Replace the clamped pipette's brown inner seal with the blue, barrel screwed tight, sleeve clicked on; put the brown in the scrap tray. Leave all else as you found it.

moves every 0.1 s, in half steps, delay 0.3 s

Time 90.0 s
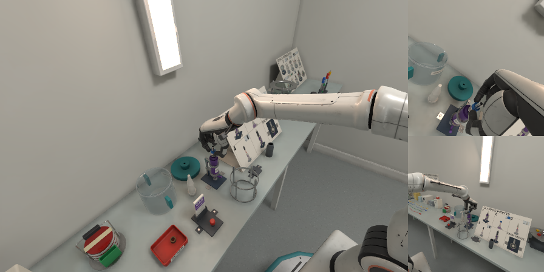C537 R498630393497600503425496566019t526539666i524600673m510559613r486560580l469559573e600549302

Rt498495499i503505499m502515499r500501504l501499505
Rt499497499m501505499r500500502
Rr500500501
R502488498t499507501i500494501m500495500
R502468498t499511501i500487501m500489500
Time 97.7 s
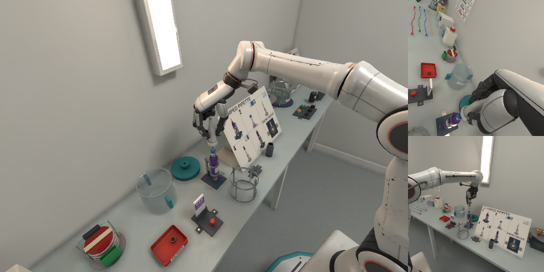C537 R499604393500600501400500494018t522546677i534585678m508585678r485561580l469559572e591552316

R500498498
Rt501516495
Rt501517495
Rt501519494
Rt501520494i498491497m500490496
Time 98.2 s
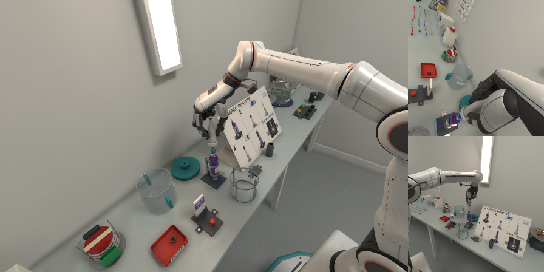C537 R499604393500600501400500495019t522545677i534585678m509585678r485561580l469559572e591553316

Rt501521494
R502506498i498490497
R500520498500498500500
R500532498500496500500
R500538500500494500500t501519494i499491497
R502540500500492500500
R502540500500492502500t501518495
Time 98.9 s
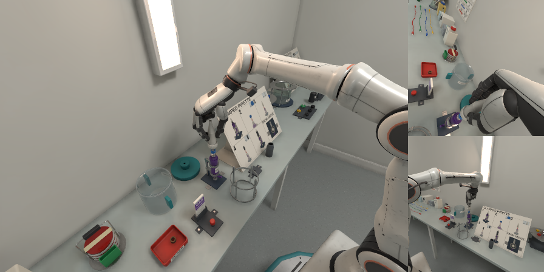C537 R498607392501600500400501494019t522546677i533586678m509585678r485561580l469559572e591553316

R502538498500494502500
R504536498500494500500
R502528500t501517495i498492498m499491496
R502522500
R502514498m500491496
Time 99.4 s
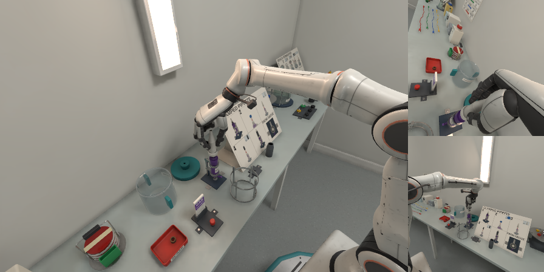C537 R498618392500600500401500487019t522545677i534585678m509585678r485561580l469559572e591553318

Rt501517496i499493498m500492497
hold
Rt501516495m500493497
Rt500515495i498495498m500494497
R502502500500510500500t500512497i499496499m500495498
R504502498500530500500t500513496i499495498m500494498
R504502498500548500500t501519495i498492498m500492497
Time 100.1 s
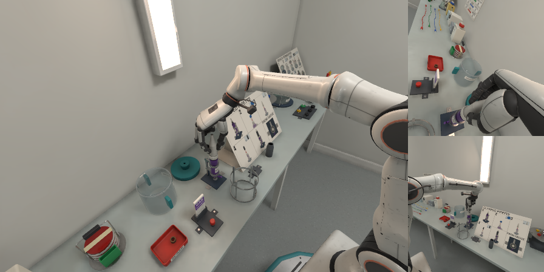C537 R498622392500600500401500486018t522545677i534584678m509584678r485561580l469559572e590553318

R504502498500558500500t502520494i498492497m500491496
R504502498502562500500
R502502498502558500500m499490496
R502502498502556500500t503521494i498491497m499489496
R502502498502556498500t503523493i498490497m499488496
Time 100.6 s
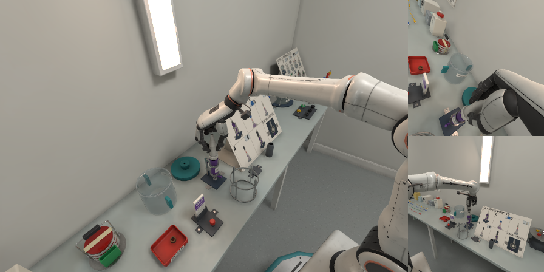C537 R498622392500600499402500518018t521546676i534585678m509585678r485561580l469559572e595551311

R502502498502554498500
R502504496502552498500
R502504496500554498500t502521493m500489495
R502504498500556498500
R502504498500560498500t502519494i498491497m500490496
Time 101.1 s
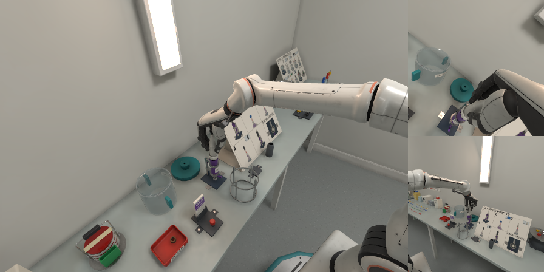C537 R498622392500600500424500565017t522546676i534585678m508585678r485561580l469559572e600549302

R500504498500566498500
R500504498500572498500
R500504498500584498500
R500504498500592498500
R500504498500592496500
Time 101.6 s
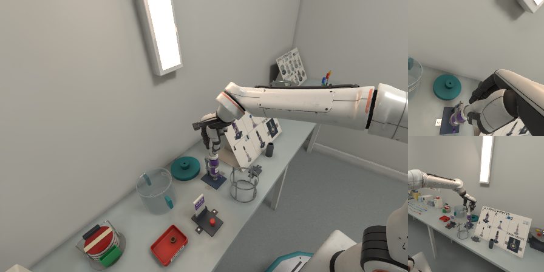C537 R498622392499600499468500595018t522546676i534585678m509585678r485561580l469559572e597549302

R500504498498586496500
R498504498498572498500
R500504498498552498500
R500504498498526498500
hold
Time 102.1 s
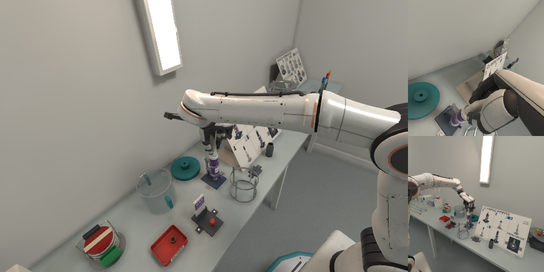C537 R498622392499600501547500588018t522546676i534585678m509585678r485561580l469559572e578555311

Rt502520494i498490497m500488495
hold
R502498500500500500500
hold
hold
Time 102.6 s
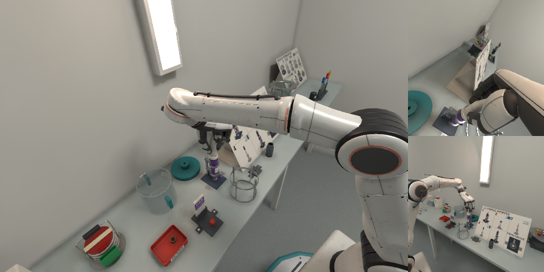C537 R498622392500600500567500575018t522546676i534585678m509585678r485561580l469559572e571558315

hold
R502498500
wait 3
R502500498500498500500t501517495i499492497m499490496
R500504498498494500500t500507498i499497499m500496498r501500500l499500500
R500504498498492502500t499500500i500501500m501500500
R502502498498486502500t500499500m500501500
R502502498500470500500t500498500i500501500m500501500
R502502498500450500500t500498500i500502500m500502500r499500500l501500500
R502498498496430502500t500496500i500504500m500504500r499500501l501500501
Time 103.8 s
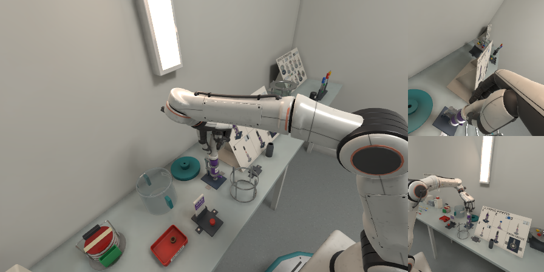C537 R498622392500600500564500577020t522545677i534586678m509587678r486561580l468559572e572558314

R504496500492416504500t499494500i500508500m500508500r499498506l502498505
R504494502492414506500t499496500i500506500m500508499r500498505l501499505
R504494502490418506500m500503500r500498509l501498504
R502494502490424504500l501497505
R502496504492430500500r500499507l501497505
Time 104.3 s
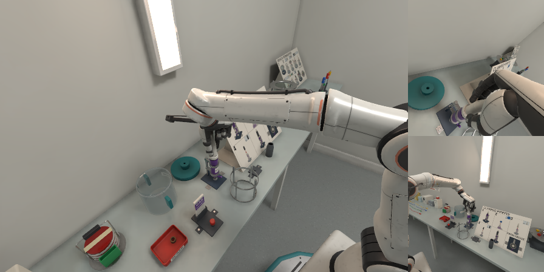C537 R498623392501600497526503597028t522541677i534590678m509591678r486561581l468559573e585552308

R502494504492434500500r500500503
R500496502490436498500r500499502l501500503
R500496502492436498500
R500496500492434496500l500501502
R500496500492432494500
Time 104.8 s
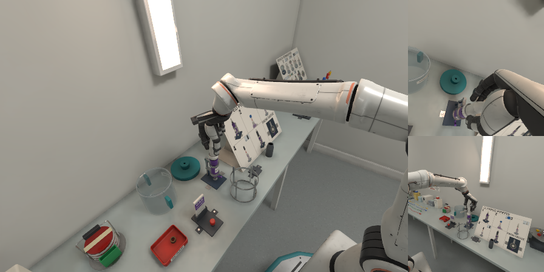C537 R498623392508599489449514585036t521538677i534595678m509596678r486558593l470555582e593551307

R498498500494430494500
R498498498494428492500
R498498496496422490500
R498498496496420488500
R500498494498418488500
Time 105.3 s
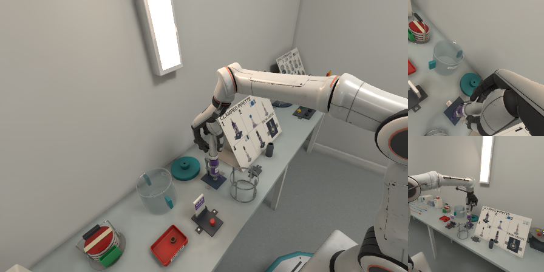C537 R498623392521597492410523538036t521538677i534595678m509596678r486557594l470555585e588553315

R502498492500414490500
R504498492500412492500
R506498494500414496500
R506498494498414498500
R508498494498424498500
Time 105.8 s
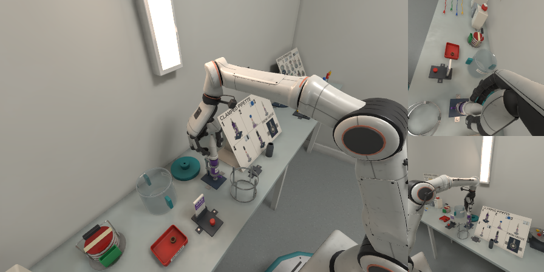C537 R498622392530594514412533465036t521538677i534595678m509596678r486557594l470556585e577559326

R506498496498436498500
R504498498498462498500
R504500498498486496500
hold
hold
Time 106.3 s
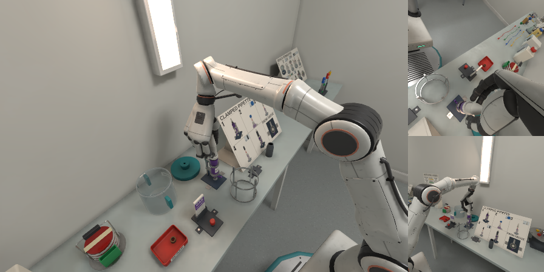C537 R498622392513594532459534416036t521538677i534595678m509596678r486557594l470556585e571564330

hold
R502496500500500500500
Rt500505500i500495500m500495500
Rm500494500
Rt500505500i500495500m500494500
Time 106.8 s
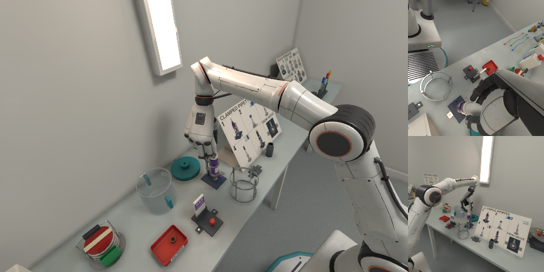C537 R498622392513594532465534413036t521538677i534595678m509596678r486557594l470556585e570565331

Rt500504500i500495500m500494500
Rt501509498i499495499m499495498l501500499
Rt503529489i498487495m499487493r500501497l501501497
R502500500500508500500t505546480i496479492m499479489r500500496l501501496
R500498500500530500500t505542482i497481493r500500496l501501496
R500498500502552500500t505545480i497480492m499478489r500500496l501501496
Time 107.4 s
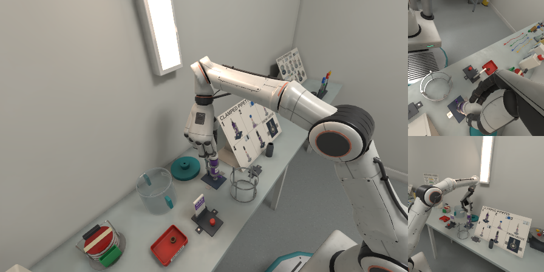C537 R498622392513594532465534413025t521543677i534589678m509589679r486557593l470556585e570565332

R498498502502572500500t505544481i497481493m499478490r500500496
R498498502504582500500t505541482i496482493m499479490r500501496l500500497
R498498502504586498500t505539484i496484494m499480491r500501496l500500497
R500498504504586498500t505537485i497485494m499481491r500501496l500501497
R500498504504590498500t505536486i497485495m499482492r500501496l500501497
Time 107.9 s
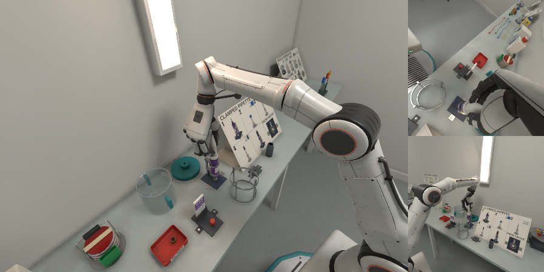C537 R498622392523594524437533430021t521545676i534586677m509589678r486557587l470557578e572563331

R502498504504590498500t505535486i497486495l500501497
R502498504502588498500r499502498l500501498
R502498502502586498500t504534487
R504498502502586496500t504535486i498485495r499502499
R504498502502586496500
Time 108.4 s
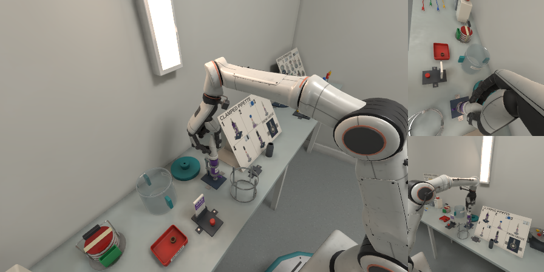C537 R498622393534594502406534492022t521545676i534587677m509589678r486558581l470558574e579558325

R504498502502584496500
R504498500500586496500
R506498500500588496500
R506498500498594496500
R506500498498598496500
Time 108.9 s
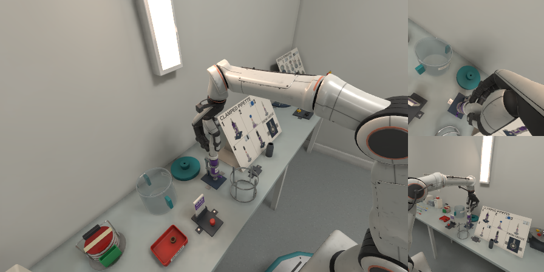C537 R498622393522594475435534569022t521545676i534587677m509589677r486560580l469559572e583555318

R506500498498600496500
R508500496496606498500
R506500496496608498500
R506500494496612498500
R504500492496612500500
